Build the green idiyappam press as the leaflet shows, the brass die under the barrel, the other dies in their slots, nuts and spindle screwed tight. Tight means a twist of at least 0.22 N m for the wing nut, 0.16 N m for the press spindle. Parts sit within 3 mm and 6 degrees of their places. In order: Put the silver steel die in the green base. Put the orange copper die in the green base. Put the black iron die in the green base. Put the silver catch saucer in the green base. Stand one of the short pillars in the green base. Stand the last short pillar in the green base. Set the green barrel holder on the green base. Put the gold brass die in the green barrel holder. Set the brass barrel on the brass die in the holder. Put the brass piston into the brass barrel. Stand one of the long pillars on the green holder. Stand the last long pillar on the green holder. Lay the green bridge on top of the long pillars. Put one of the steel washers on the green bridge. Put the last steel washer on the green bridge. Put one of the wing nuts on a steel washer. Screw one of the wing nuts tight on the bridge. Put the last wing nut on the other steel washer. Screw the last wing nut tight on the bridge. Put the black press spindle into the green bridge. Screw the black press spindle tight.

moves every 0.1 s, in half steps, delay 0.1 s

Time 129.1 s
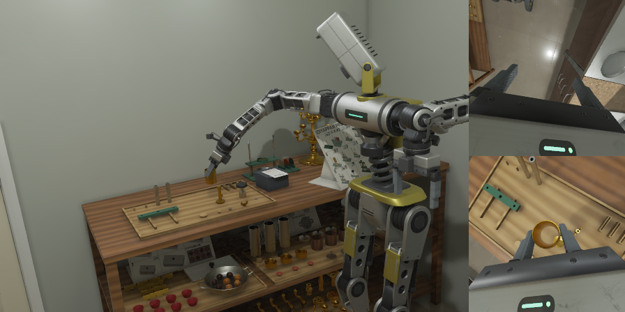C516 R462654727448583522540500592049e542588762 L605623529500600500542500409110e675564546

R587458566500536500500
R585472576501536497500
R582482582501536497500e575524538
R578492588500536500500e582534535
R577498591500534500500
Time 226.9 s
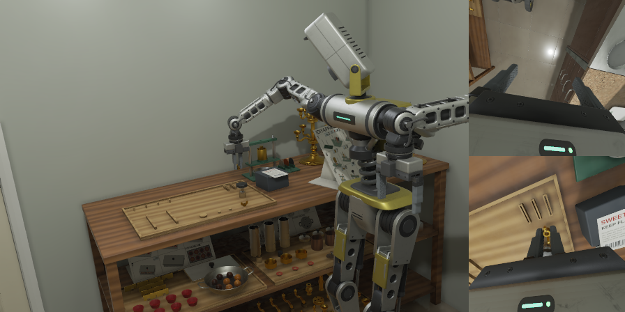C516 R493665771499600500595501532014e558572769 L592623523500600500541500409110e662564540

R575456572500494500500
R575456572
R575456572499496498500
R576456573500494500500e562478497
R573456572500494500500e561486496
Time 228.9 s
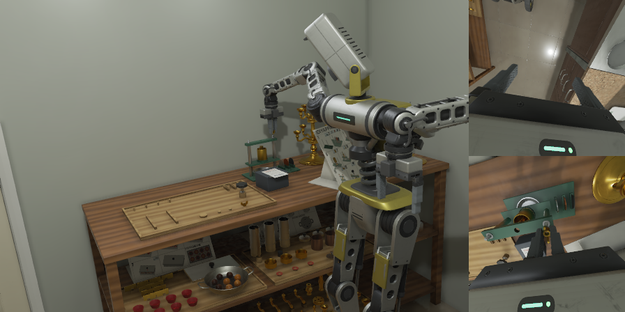C516 R537642821500600500591500542014e582565769 L592623523500600500541500409110e662564540

R499508503
R500508500
R500510500
R500510500
R500510500
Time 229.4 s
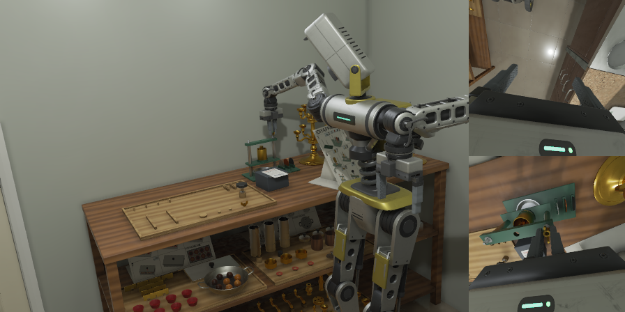C516 R536644821500600500591500542014e581566770 L592623523500600500541500409110e662564540

R500508500
R500508500
hold
hold
R500500500500540500505
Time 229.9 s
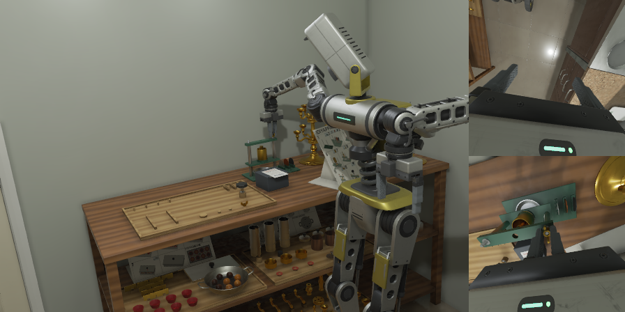C516 R536646821500600500591500542014e581567770 L592623523500600500541500409110e662564540

R500502500500580500500e492490497
R500502500500598500500
R500502500500600500500
R500502500500600500500
R500502500499598498500e485492497
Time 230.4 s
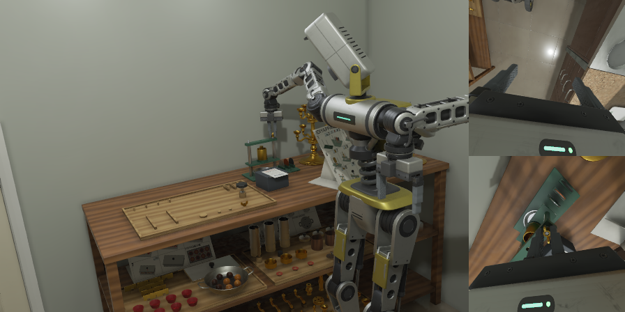C516 R537646821500600500592500461014e578563769 L592623523500600500541500409110e662564540

R499502498499598498500
R499502498500600500500
R500502500500600500500
R500502500500600500500
R500502500500600500500
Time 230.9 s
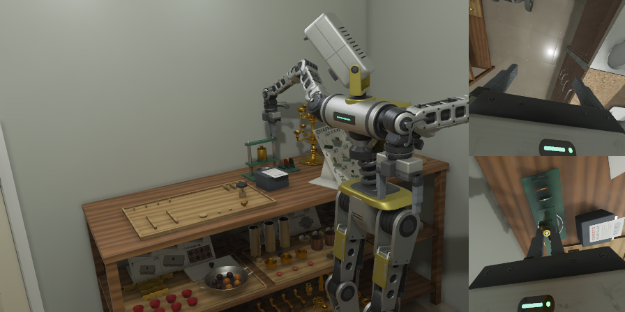C516 R536646821500600500525500403014e573560767 L592623523500600500541500409110e662564540

R500502500500584500529
R500502500500512500500e502504504
R500500500500434500500
R501498502500394500500
R501498502500386500500
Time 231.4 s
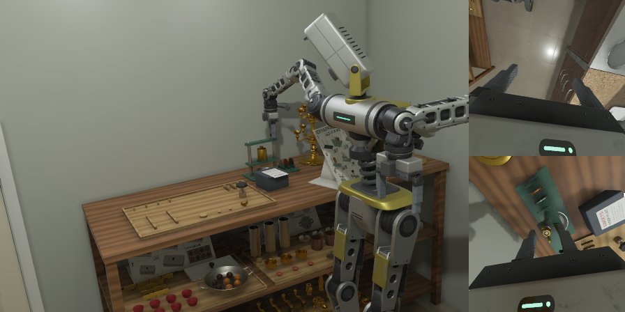C516 R537646821500600500534500406043e574560767 L592623523500600500541500409110e662564540

R498500501500386500500
R500500500500386500500
R500500500500386500500e524520508
R500500500500386500500
R500500500502386499500
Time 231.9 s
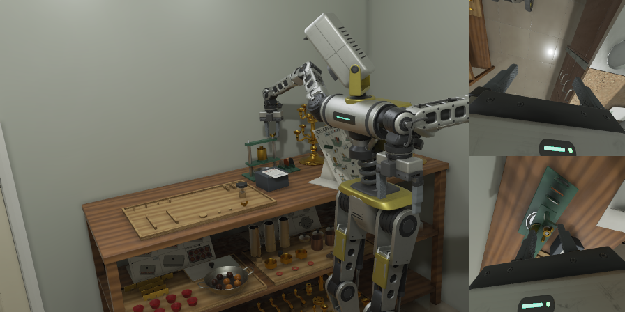C516 R536646821500600500598500483043e579565769 L592623523500600500541500409110e662564540

R500500500502386499500
R500500500500386500500
R500500500500388500500e517522507
R500500500500388500500
R500500500500402500467
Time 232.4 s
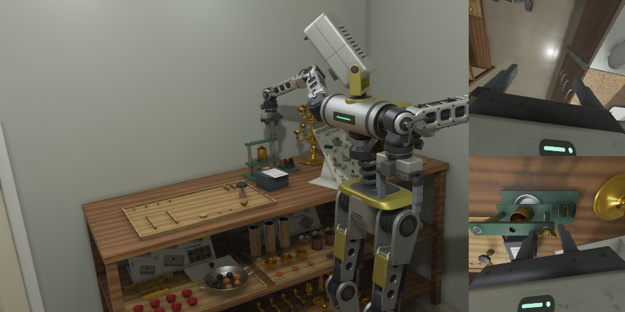C516 R536646821500600501564500576043e583569771 L592623523500600500541500409110e662564540

R500500500500478500500
R500500500500562500500
R500500500500606500500
R500500500500614500500e487488497
R500500500500614500500
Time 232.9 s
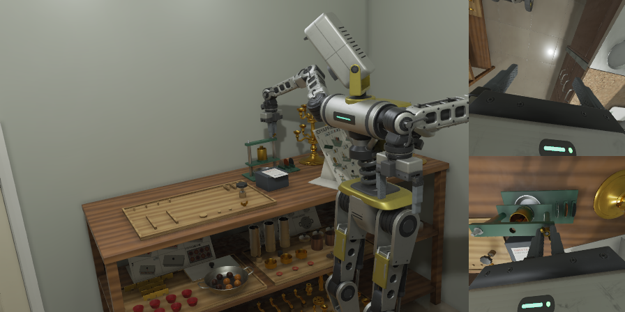C516 R536646821500600501591500542014e582567770 L592623523500600500541500409110e662564540

R500500500500614500500
R500500500500614500500
R500500500500614500500
R500500500500614500500
R500500500500614500500e482488496
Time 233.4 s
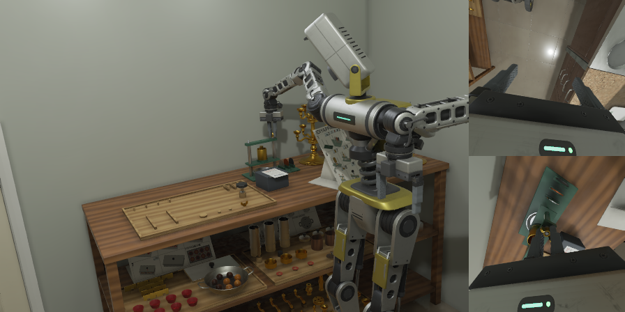C516 R537646821500600500582500442014e577562768 L592623523500600500541500409110e662564540

R500500500500614500500
R500500500500614500500
R500500500500614500500
R498500501500598500529
R498500501500522500500e498502501
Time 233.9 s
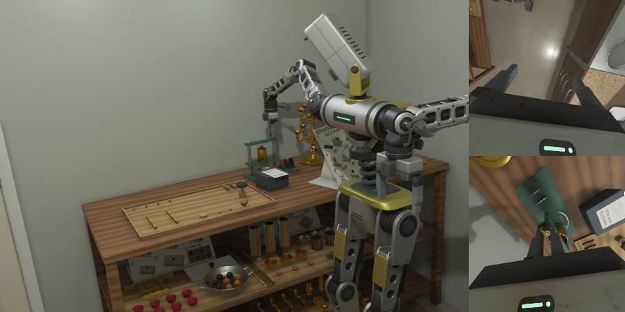C516 R537646821500600500495500400015e571559767 L592623523500600500541500409110e662564540

R500500500500438500500
R500500500500394500500
R500500500500386500500
R500500500500386500500
R502500499500386500500e524516508
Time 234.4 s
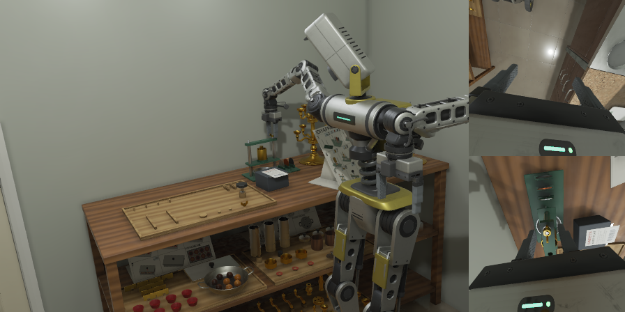C516 R536646821500600500569500428043e576562768 L592623523500600500541500409110e662564540

R500500500500386500500
R500500500500386500500
R500500500502386499500
R500500500500386500500e521520505
R500500500500386500500
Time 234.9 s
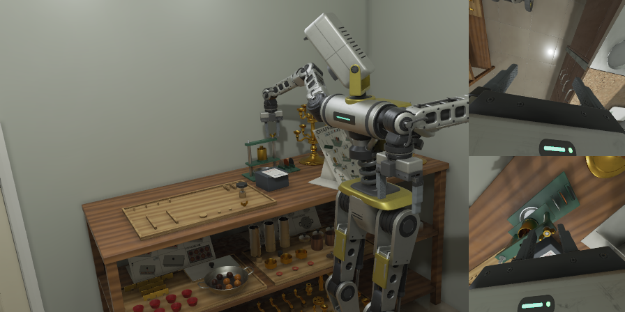C516 R536646821500600500597500524043e581566770 L592623523500600500541500409110e662564540

R499500503500388500500
R500500500500388500500
R500500500500394500500
R500500500500432500500
R500500500500474500500
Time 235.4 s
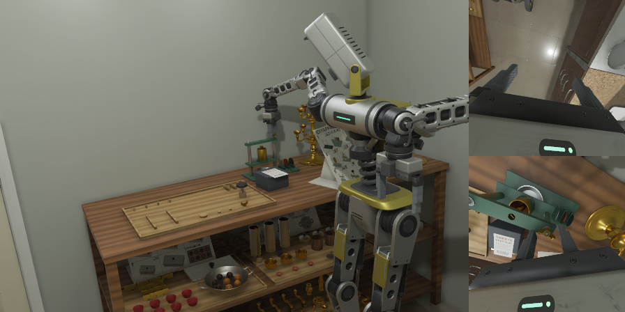C516 R536646821500600500540500591043e584570771 L592623523500600500541500409110e662564540

hold
hold
R500500500500548500467e500500500
R500500500500594500500
R500502500500612500500
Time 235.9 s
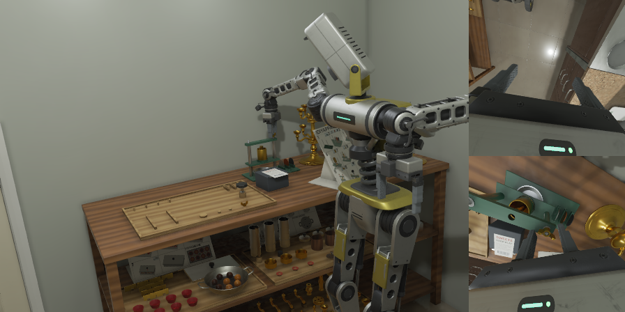C516 R536646821500600500566500575014e583570771 L592623523500600500541500409110e662564540

R500502500500614500500
R500502500500614500500
R500502500500614500500
R500502500500614500500e487488496
R500502500500614500500
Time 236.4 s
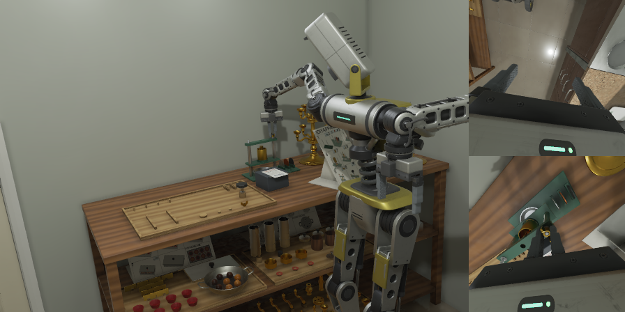C516 R537646821500600500598500480014e579565769 L592623523500600500541500409110e662564540

R500502500500614500500
R500502500500614500500
R500502500500614500500
R500502500499614498500e478490496
R498502501499614498500
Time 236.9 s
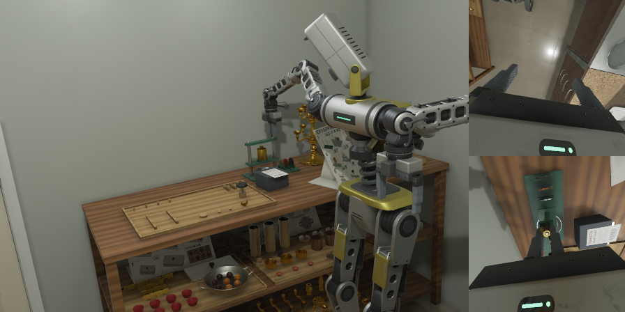C516 R537646821500600500531500405014e574561768 L592623523500600500541500409110e662564540

R498502501500598500529
R498502501501520502500
R500500500500436500500
R500498500500394500500
R500498500500386500500e527518509
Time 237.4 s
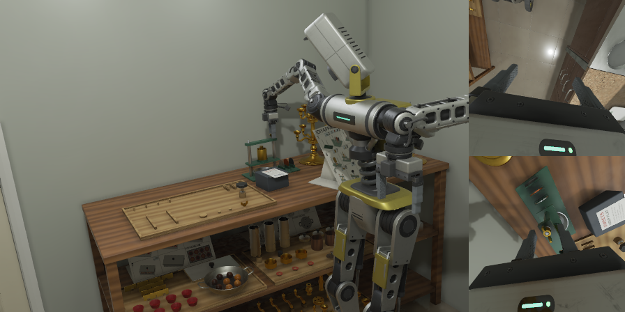C516 R536646821500600500534500406043e573560768 L592623523500600500541500409110e662564540

R500500500500386500500
R501500502500386500500
R500500500500386500500
R500500500500388500500
R500500500500388500500
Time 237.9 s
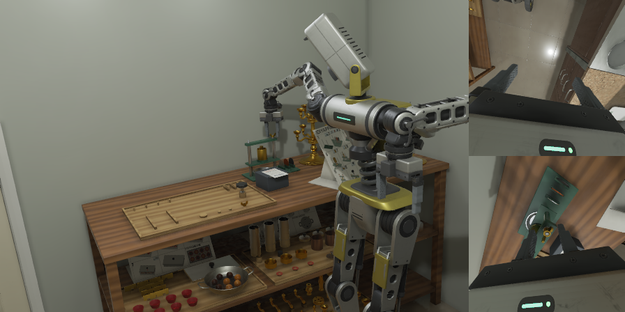C516 R536646821500600500598500483043e579565769 L592623523500600500541500409110e662564540

R500500500500386500500e522522507
R500500500500386500500
R500500500500386500500
R500500500500386500500
R500500500500402500467
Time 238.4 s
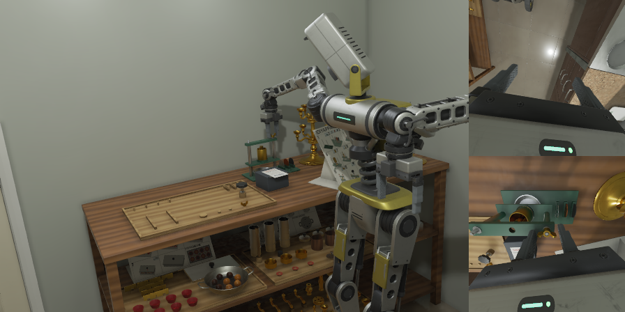C516 R536646821500600500564500577043e583570771 L592623523500600500541500409110e662564540

R500500500500480500500
R500500500500564500500
R500500500500606500500e492490497
R500500500500614500500
R500500500500614500500
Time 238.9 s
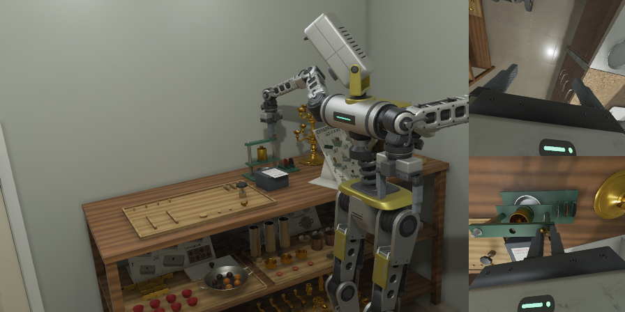C516 R536646821500600500591500541014e582568770 L592623523500600500541500409110e662564540

R500500500500614500500
R499500498500614500500
R499500498500614500500
R499500498500614500500e484486495
R499500498500614500500
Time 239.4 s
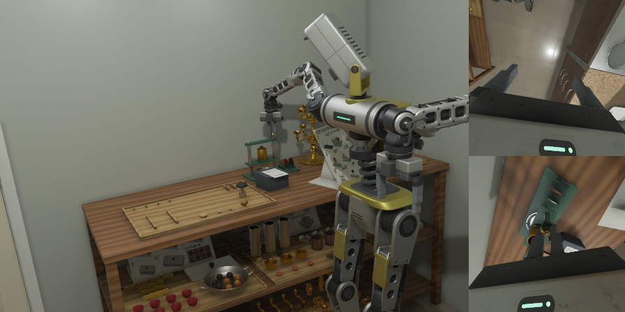C516 R537646821500600500581500442014e577563769 L592623523500600500541500409110e662564540

R499500498500614500500
R497500499500614500500
R497500499500614500500
R497500499500598500529e484492495
R498500501500520500500
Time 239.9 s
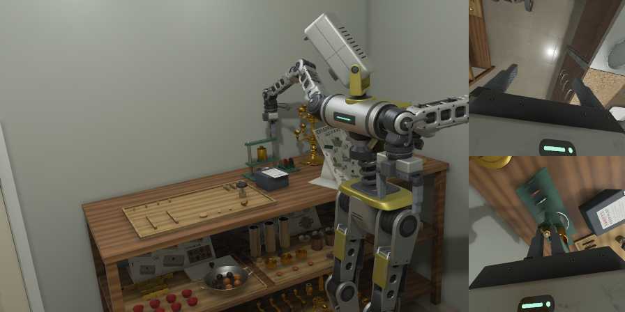C516 R536646821501600500494500400034e571559767 L592623523500600500541500409110e662564540

R501500502500436500500
R503500501500394500500
R500500500500386500500
R500500500500386500500
R500500500500388500500e526518507
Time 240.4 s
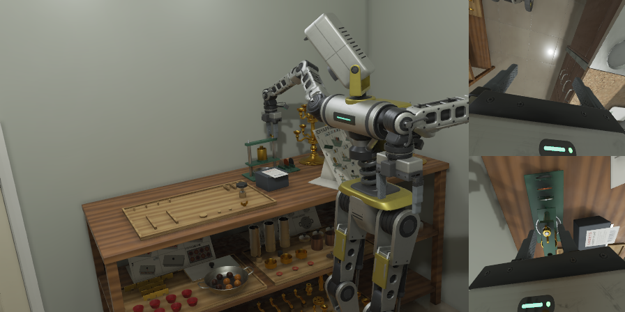C516 R536646821501600500570500428043e576562768 L592623523500600500541500409110e662564540

R500500500500388500500
R500500500500386500500
R501500502500386500500
R500500500500386500500
R500500500500386500500
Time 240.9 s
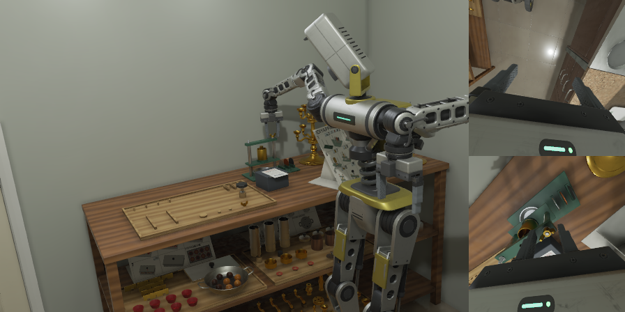C516 R536646821500600500597500524043e581567770 L592623523500600500541500409110e662564540

R500500500500386500500e519522506
R500500500500386500500
R500500500500394500500
R500500500500434500500
R500500500500476500500
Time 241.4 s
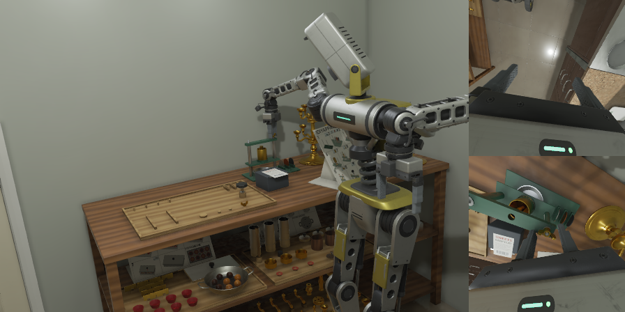C516 R536646821500600500540500591043e584571771 L592623523500600500541500409110e662564540

hold
R500500500500500500500
R500500500500508500467
R500500500500546500500
R500500500500588500500
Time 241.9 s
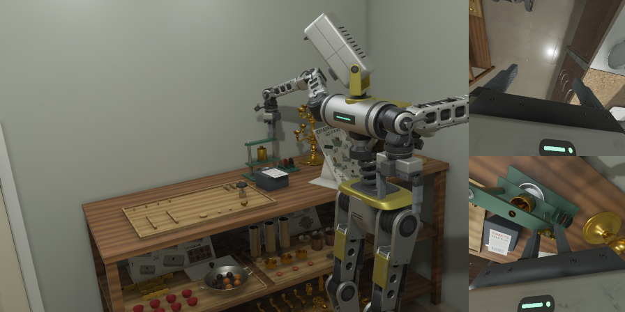C516 R536646821500600500551500586014e584570771 L592623523500600500541500409110e662564540

R500500500500610500500e491488496
R500500500500614500500
R500500500500614500500
R500500500500614500500
R500500500500614500500
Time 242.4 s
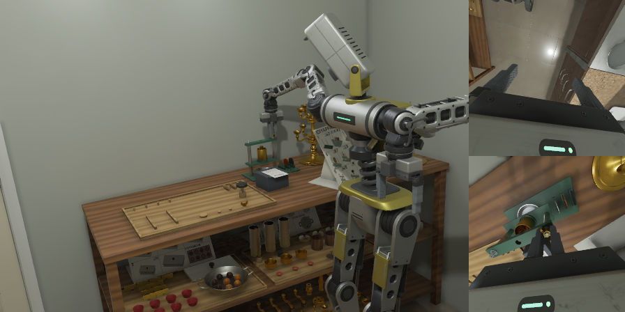C516 R537646821500600500600500501014e580566770 L592623523500600500541500409110e662564540

R500500500500614500500e485486497
R499500498500614500500
R499500498500614500500
R499500498500614500500
R497500499500614500500
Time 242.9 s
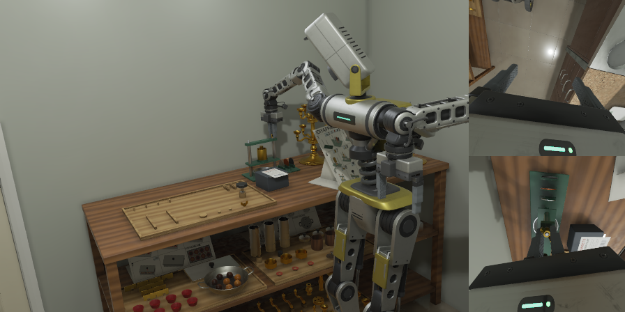C516 R537647821500600500551500414014e575562768 L592623523500600500541500409110e662564540

R498500501500614500500e477488494
R498500501500598500529
R498500501500520500500
R498500501500438500500
R500500500500394500500e527516509
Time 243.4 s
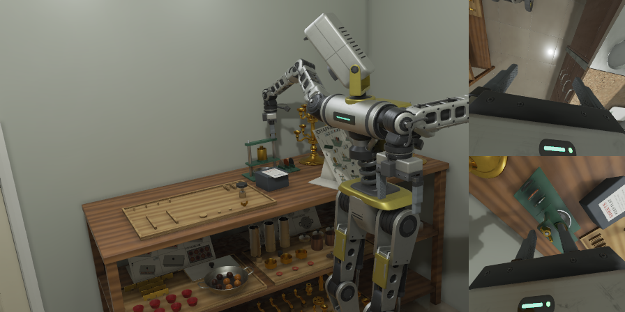C516 R536647821501600500514500401043e572560767 L592623523500600500541500409110e662564540

R502500499500386500500
R500500500500386500500
R500500500500386500500
R500500500500386500500
R500500500500386500500e522520507
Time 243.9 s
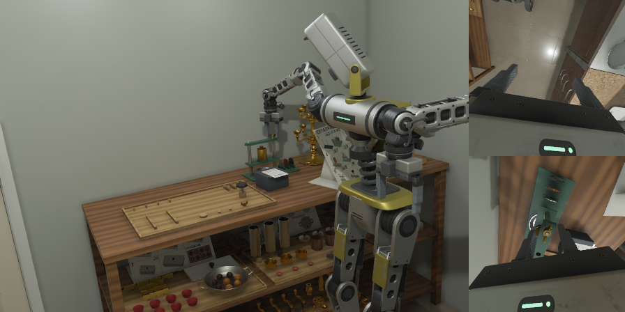C516 R536647821500600500593500463043e578564769 L592623523500600500541500409110e662564540

R500500500500386500500
R501500502500388500500
R500500500500388500500
R500500500500386500500
R500500500500386500500e516522505
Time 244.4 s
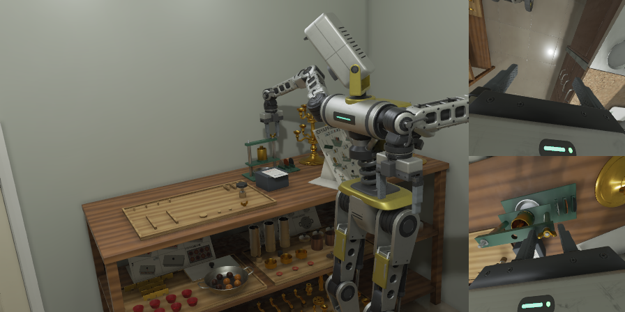C516 R536647821500600500579500562043e583569771 L592623523500600500541500409110e662564540

R500500500500402500467
R500500500500480500500
R500500500500562500500
R500500500500606500500
R500500500500614500500
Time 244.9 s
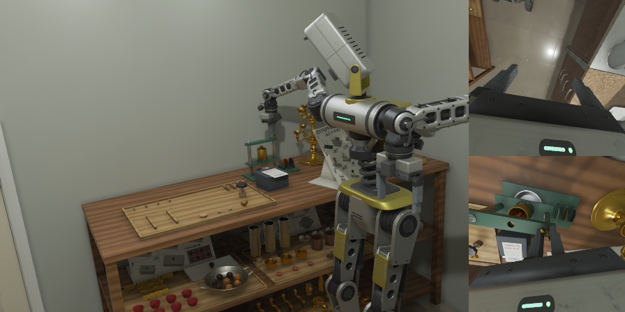C516 R536647821500600500580500560014e583569771 L592623523500600500541500409110e662564540

R500500500500614500496e489486497
R500500500500614500505
R500500500500614500500
R500500500500614500500
R500500500500614500500
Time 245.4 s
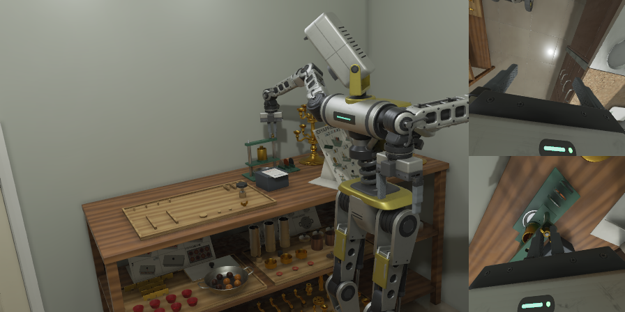C516 R537647821500600500592500460014e579565769 L592623523500600500541500409110e662564540

R500500500500614500500e481486494
R500500500500614500500
R498500501500614500500
R498500501500614500500
R498500501500598500529e482490496
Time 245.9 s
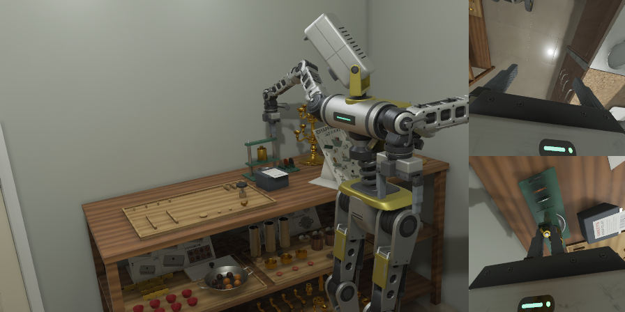C516 R537647821500600500511500401014e573560767 L592623523500600500541500409110e662564540

R498500501500520500500
R500500500500438500500
R500500500500396500500
R500500500500386500500
R500500500500386500500e524518508
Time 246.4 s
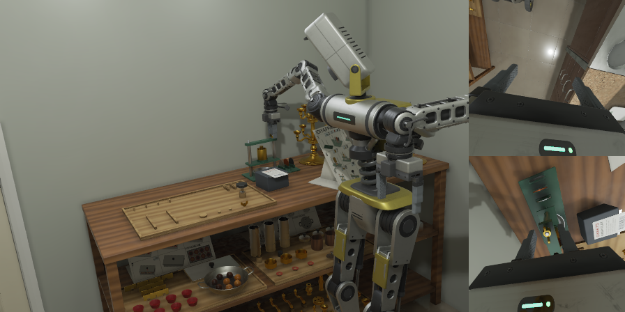C516 R536647821500600500553500415043e575562768 L592623523500600500541500409110e662564540

R500500500500386500500
R500500500500386500500
R500500500500386500500
R500500500500386500500e521520505
R500500500500386500500
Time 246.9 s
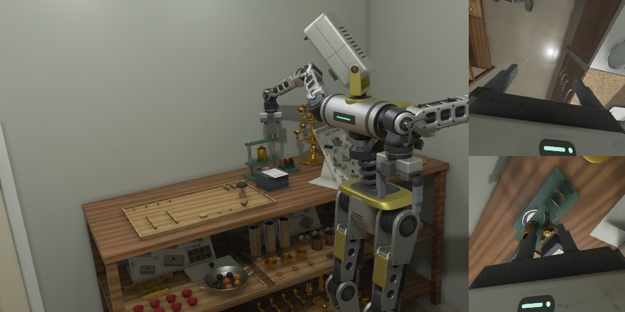C516 R536647821500600500600500504043e581567770 L592623523500600500541500409110e662564540

R500500500500386500500
R500500500500386500500
R500500500500386500500
R500500500500394500500e514516502
R500500500501434502500
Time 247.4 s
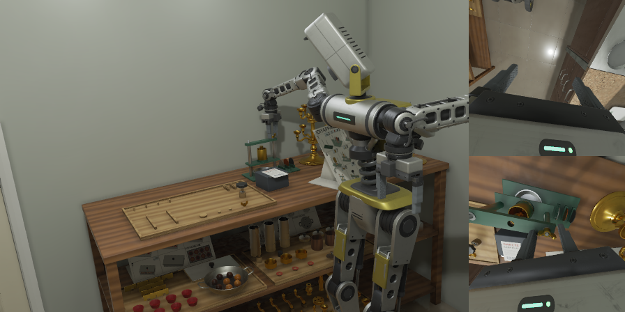C516 R536647821500600500548500587043e584571771 L592623523500600500541500409110e662564540

R500500500500476500500
hold
R500500500500500500500
R500500500500508500467
R500500500500548500500
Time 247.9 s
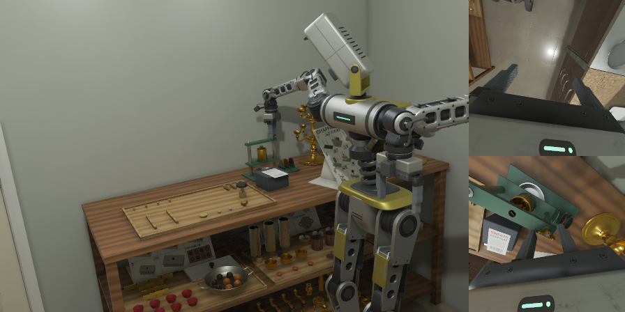C516 R536647821500600500540500591023e584571771 L592623523500600500541500409110e662564540

R501500502500590500500
R500500500500610500500e491486496
R500500500500612500500
R500500500500614500500
R500500500500614500500
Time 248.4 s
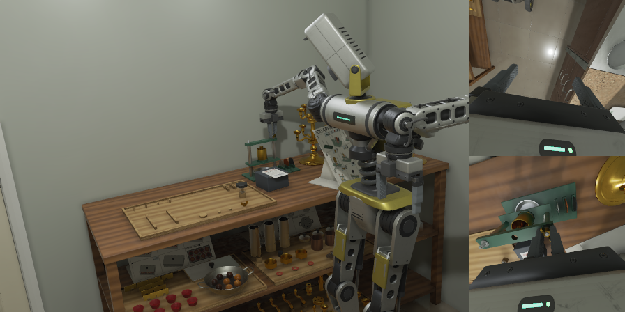C516 R537647821500600500598500522014e581568770 L592623523500600500541500409110e662564540

R500500500500614500500e487484496
R500500500500614500500
R500500500500614500500
R500500500500614500500
R500500500499614498500e481488494
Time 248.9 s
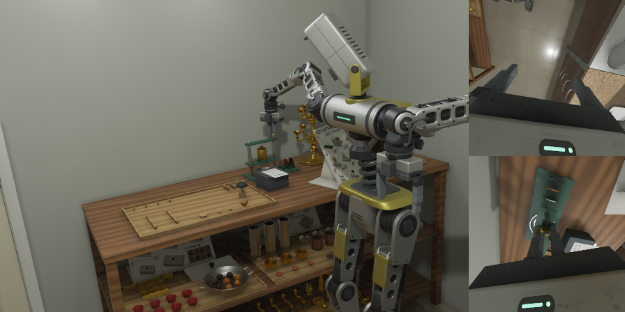C516 R537647821500600500567500426014e577563769 L592623523500600500541500409110e662564540

R500500500499614498500
R498500501500614500500
R498500501500598500529
R498500501500520500500
R500500500500436500500
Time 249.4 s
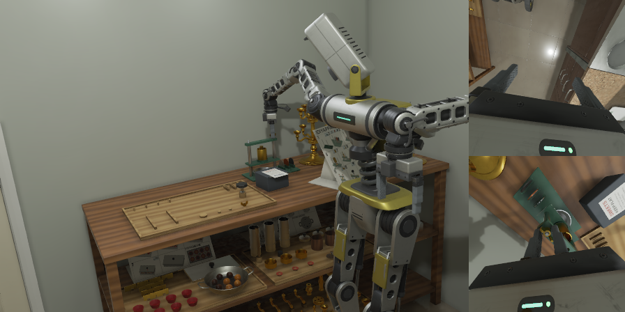C516 R536647821500600499497499400043e572560767 L592623523500600500541500409110e662564540

R500500500500394500500e528514506
R500500500500386500500
R500500500500386500500
R500500500500388500500
R500500500500388500500e523520506
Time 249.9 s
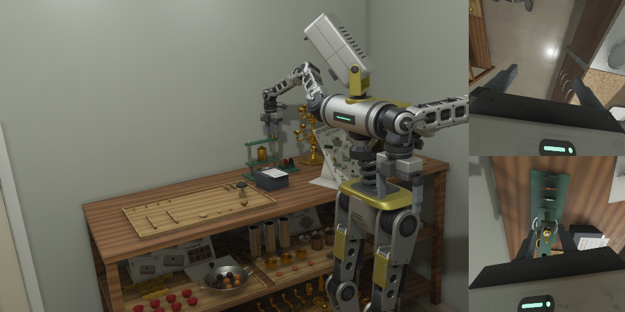C516 R536647821501600500583499444043e577564769 L592623523500600500541500409110e662564540

R500500500500386500500
R500500500500386500500
R500500500500386500500
R500500500500386500500
R500500500500386500500
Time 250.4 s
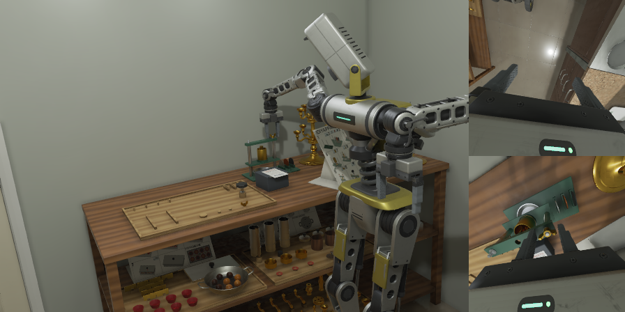C516 R536647821500600500590499544043e582569770 L592623523500600500541500409110e662564540

R500500500501386502500e518518504
R500500500500402500467
R500500500500480500500
R500502500500564500500
R500502500500606500500e492490497
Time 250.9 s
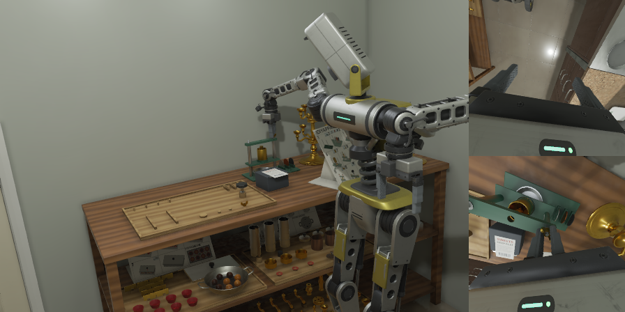C516 R536647821500600501566500575014e583570771 L592623523500600500541500409110e662564540

R500502500500614500500
R500502500500614500496
R500502500500614500500
R500502500500614500500
R500502500500614500500
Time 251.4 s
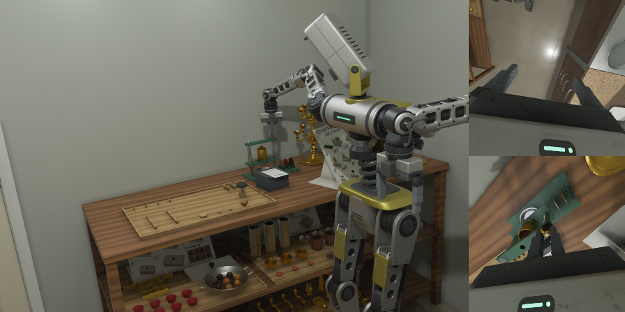C516 R537647821500600500598500480014e580566770 L592623523500600500541500409110e662564540

R499502498500614500500e484486495
R499502498500614500500
R499502498500614500500
R500502500498614501500
R498502501498614501500e479492498
